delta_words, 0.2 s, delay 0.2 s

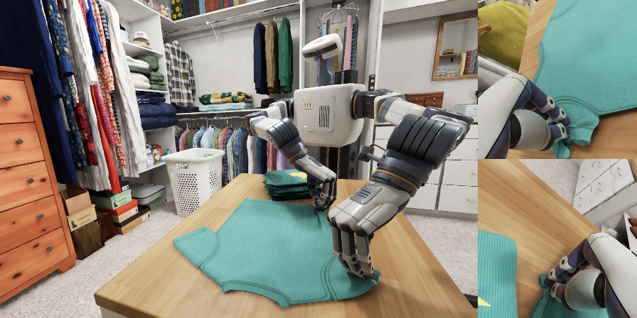R 210 265 548, -3 100 -9, 87 -1 -49, 0, tips 12 43 124, 22 49 125, 5 52 127, -13 47 122, -27 49 109. L 177 257 309, 2 99 -11, 99 -1 10, 0, tips 15 -40 125, 22 -52 126, 4 -48 126, -12 -47 122, -28 -49 109. Base. Camera 282, -1 22 98, 100 5 0

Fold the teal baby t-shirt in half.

R left 3 up 7 away 1 tipnear 1 ccw 1 tipright 2t510543472i495475487m500483491r500500500l500501500 L left 10 up 24 away 4 tipnear 1 cw 1 tipright 1t506453471i496527486m502514492r500499500l500500500 B500500500
